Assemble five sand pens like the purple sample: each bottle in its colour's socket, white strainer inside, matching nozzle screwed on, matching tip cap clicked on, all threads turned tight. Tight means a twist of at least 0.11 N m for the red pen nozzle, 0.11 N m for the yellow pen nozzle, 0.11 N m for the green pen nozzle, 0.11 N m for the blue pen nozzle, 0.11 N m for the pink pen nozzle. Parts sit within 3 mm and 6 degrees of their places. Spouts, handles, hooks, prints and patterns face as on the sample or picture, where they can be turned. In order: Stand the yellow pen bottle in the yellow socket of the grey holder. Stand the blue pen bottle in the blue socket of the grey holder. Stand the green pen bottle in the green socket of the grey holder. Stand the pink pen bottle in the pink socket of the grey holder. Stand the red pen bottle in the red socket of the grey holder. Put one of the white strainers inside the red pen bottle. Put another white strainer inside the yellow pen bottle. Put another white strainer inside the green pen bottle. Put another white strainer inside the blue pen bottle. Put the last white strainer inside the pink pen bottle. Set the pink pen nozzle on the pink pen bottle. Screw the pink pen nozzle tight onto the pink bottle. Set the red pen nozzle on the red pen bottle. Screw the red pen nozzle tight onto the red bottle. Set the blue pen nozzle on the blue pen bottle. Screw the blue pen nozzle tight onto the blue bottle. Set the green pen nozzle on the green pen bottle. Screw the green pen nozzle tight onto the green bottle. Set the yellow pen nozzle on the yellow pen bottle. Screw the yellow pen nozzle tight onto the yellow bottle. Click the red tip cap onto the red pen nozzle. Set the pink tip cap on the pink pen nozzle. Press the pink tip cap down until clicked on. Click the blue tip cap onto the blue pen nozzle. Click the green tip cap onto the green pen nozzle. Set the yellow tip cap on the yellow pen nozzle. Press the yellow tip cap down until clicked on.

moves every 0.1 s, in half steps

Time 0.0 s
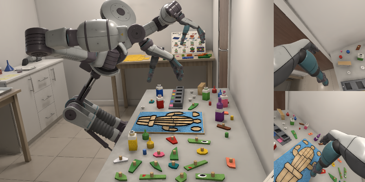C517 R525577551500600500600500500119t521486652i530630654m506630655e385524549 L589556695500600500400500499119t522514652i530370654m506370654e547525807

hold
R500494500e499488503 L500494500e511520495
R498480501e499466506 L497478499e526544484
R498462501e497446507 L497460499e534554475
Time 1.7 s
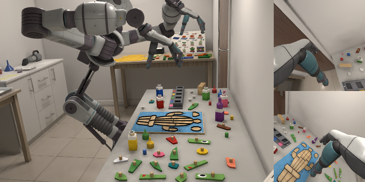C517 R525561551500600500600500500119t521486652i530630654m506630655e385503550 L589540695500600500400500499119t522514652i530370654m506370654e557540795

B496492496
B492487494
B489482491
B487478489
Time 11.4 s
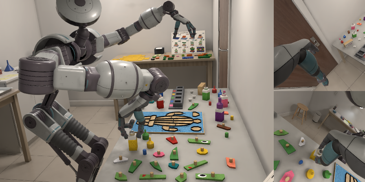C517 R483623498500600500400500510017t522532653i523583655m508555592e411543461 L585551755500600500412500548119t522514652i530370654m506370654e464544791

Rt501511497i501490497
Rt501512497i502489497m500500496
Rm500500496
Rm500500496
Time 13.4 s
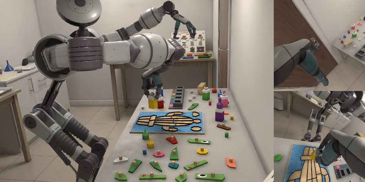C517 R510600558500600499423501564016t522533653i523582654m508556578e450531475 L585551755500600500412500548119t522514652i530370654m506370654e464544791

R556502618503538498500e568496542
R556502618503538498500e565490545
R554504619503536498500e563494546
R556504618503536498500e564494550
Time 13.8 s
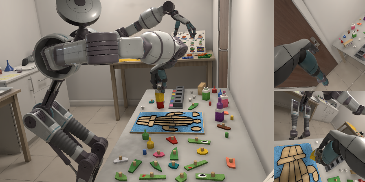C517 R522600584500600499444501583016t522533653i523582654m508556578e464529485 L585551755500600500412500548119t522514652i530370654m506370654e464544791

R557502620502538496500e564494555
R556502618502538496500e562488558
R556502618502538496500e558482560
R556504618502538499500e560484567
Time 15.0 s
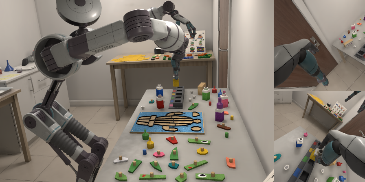C517 R555603655500600498513502599016t522533653i523582654m508556578e499514535 L585551755500600500412500548119t522514652i530370654m506370654e464544791

R545536597501516497500e538512596
R533546564e526520566
R519544535e516520537
R508530509
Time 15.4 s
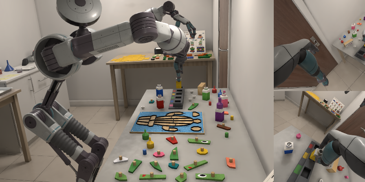C517 R561611667500600498518502598016t522533653i523582654m508556578e504517550 L585551755500600500412500548119t522514652i530370654m506370654e464544791

hold
hold
hold
Rt502511498i501489498
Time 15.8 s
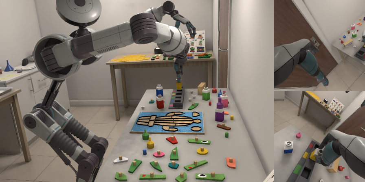C517 R561612667501600499518501598016t522533653i523582654m508556578e505518550 L585551755500600500412500548119t522514652i530370654m506370654e464544791

R503502501502504499500
R504506500502508499500
R504508500503510501500
R502512499
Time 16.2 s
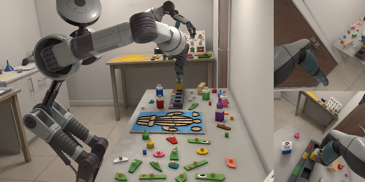C517 R561613667500600500523500597016t522534653i523582655m508556578e505518550 L585551755500600500412500548119t522514652i530370654m506370654e464544791

R502514499502504499500
R500514500
R500510500
R498510501
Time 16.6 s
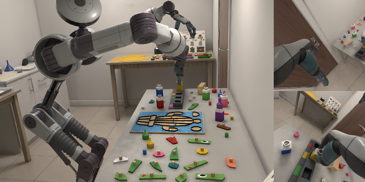C517 R562615667501600501524499597016t522533653i523582655m508556578e505518550 L585551755500600500412500548119t522514652i530370654m506370654e464544791

R500514500
R500500500
hold
hold
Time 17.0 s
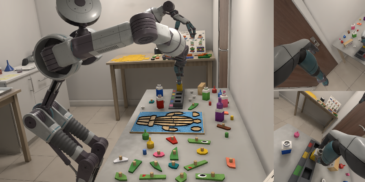C517 R561615667501600500524499597016t523533653i523582655m508556578e505518550 L585551755500600500412500548119t522514652i530370654m506370654e464544791

hold
hold
hold
R500486500498500501500
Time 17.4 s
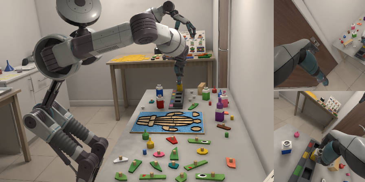C517 R561615667501600500524499597016t523533653i523582655m508556578e505519550 L585551755500600500412500548119t522514652i530370654m506370654e464544791

R500474500
R500476500
hold
hold
hold
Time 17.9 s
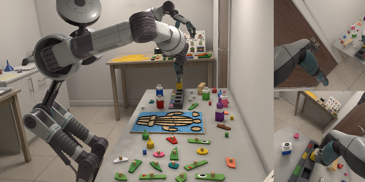C517 R561611667501600500524500597016t523533653i523582655m508556578e504517550 L585551755500600500412500548119t522514652i530370654m506370654e464544791

R500500500501498502500
R500504500502494503500t500511498
R502508499504492507500
R503512498503492505500
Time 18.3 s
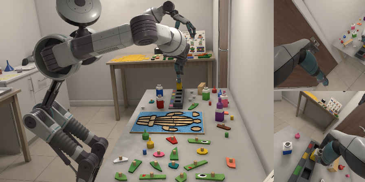C517 R561612667499600501521500598016t522533653i523582655m508556578e505521548 L585551755500600500412500548119t522514652i530370654m506370654e464544791

R503512498502496503500
R501512502
R498512501e501498506
R498512501e499496503
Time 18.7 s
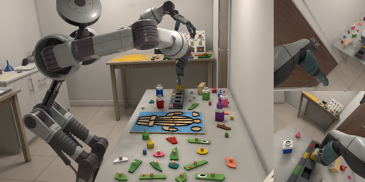C517 R561615667497600502519499598016t522533653i523582655m508556578e506525548 L585551755500600500412500548119t522514652i530370654m506370654e464544791

R500510500e500502500
R500512500
R500512500
R500512500
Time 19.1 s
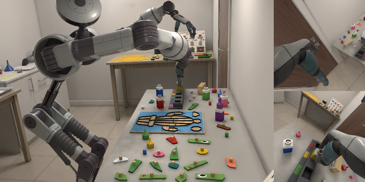C517 R561617667497600502519499598016t522533653i523582655m508556578e506526548 L585551755500600500412500548119t522514652i530370654m506370654e464544791

R500512500
R500512500
R500512500
R500512500
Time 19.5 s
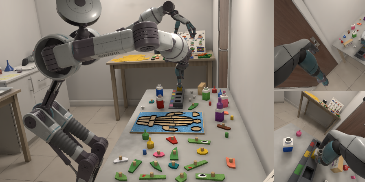C517 R561620667497600502519499598016t522533653i523582655m508556578e506528549 L585551755500600500412500548119t522514652i530370654m506370654e464544791

R500512500
hold
hold
hold
R500502500500502500500t500509498i501490498
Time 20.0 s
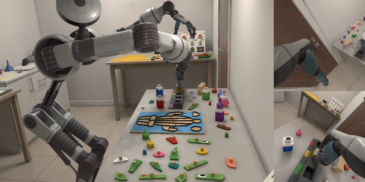C517 R561621667497600502519499598016t522533653i523582655m508556578e506529549 L585551755500600500412500548119t522514652i530370654m506370654e464544791

R500502500500504500500t500504499i501495499
R500502500500504500500t501500500i501500500
Rt500499500i500501500
hold
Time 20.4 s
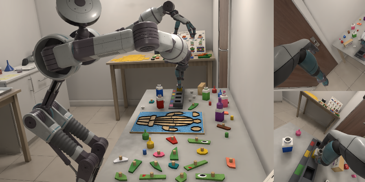C517 R561621667497600502521499598018t521532653i523584655m508556578e506528549 L585551755500600500412500548119t522514652i530370654m506370654e464544791

R499500498t500499500i499501500
R500482500500498500500t500498500i499502500e497488499
R496460500500496500500t500494500i499506500m500499502e495478496
R480448503500492500500t500492500i499509499m500499507e492472491
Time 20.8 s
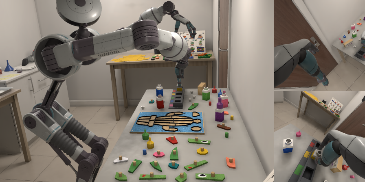C517 R561617667497600502519499598023t521528653i522588655m508556579e506526548 L585551755500600500412500548119t522514652i530370654m506370654e464544791

R460450504500486500500i499506500e490474483
R433464506499466498500i500503500m500500507e496504482
R420472507499448498500m500500507e498522482
R410488506499436498500m500500506e505540490
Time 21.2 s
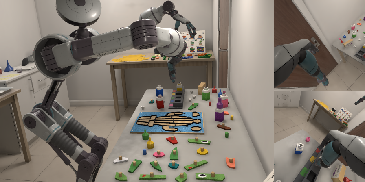C517 R547610668498600501494499600030t521523653i522593655m508555589e505525545 L585551755500600500412500548119t522514652i530370654m506370654e464544791

R405492507499434498500m500499504e506538499
R411494508499440498500m500500502e507536503
R420500507500448500500m500500502e507526512
R442512505498466501500e506524510
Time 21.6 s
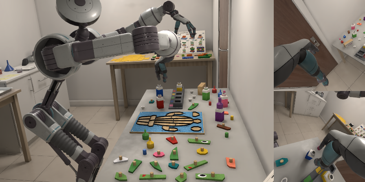C517 R532609669500600500459500591030t521523653i522593655m508555592e506531545 L585551755500600500412500548119t522514652i530370654m506370654e464544791

R466518502498484501500e504516507
R486520499e503512505
hold
hold
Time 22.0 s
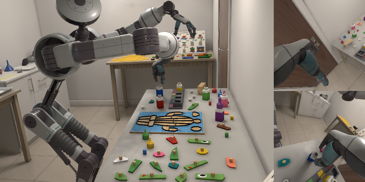C517 R528612669500600499453501588030t521523653i522593655m508555593e506532546 L585551755500600500412500548119t522514652i530370654m506370654e464543791

R498502501
hold
hold
R501514502
R499528503
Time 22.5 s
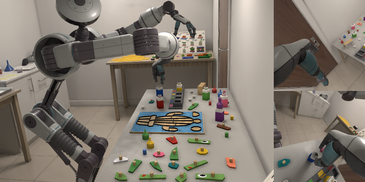C517 R528612669500600500453500588030t521523653i522593655m508555593e506533546 L585551755500600500412500548119t522514652i530370654m506370654e464544791

R499540503
R500540500e503520501
R502536499e502518499
R500530500e502512503
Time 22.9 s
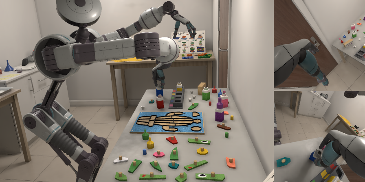C517 R527621669500600499453500588030t521523653i522593655m508555593e507538547 L585552755500600500412500548119t522514652i530370654m506370654e464545791

R503514501
hold
hold
R500500500
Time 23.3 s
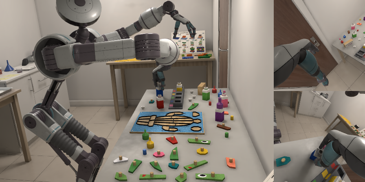C517 R528622670500600499453500588030t521523653i522593655m508555593e507539547 L585551755500600500412500548119t522514652i530370654m506370654e464544791

hold
R500502500t500504500i500496500
Rt500507500i501492500
R500502500t500510500i501489500
R500502500t500511500i501492500
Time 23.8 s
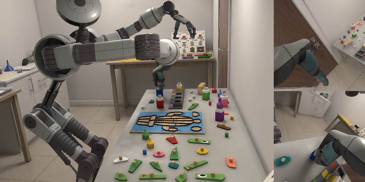C517 R528623670500600499453500588018t521531653i523584655m508555593e507539547 L585551755500600500412500548119t522514652i530370654m506370654e464544791

Rt500503499i500496499m500500499
Rt501506498i501493498m500500496
Rt501509497i501488497
Rt501510498i501489498m500500496
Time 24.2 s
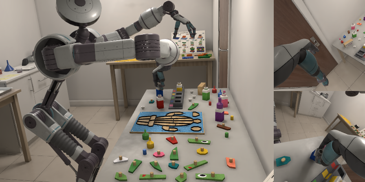C517 R528623670500600499453500588015t521533653i523582654m509555589e507539547 L585551755500600500412500548119t522514652i530370654m506370654e464544791

Rt501510498m500500496
Rm500500496
R501490497t501511498m500500496
R503476493m500500496
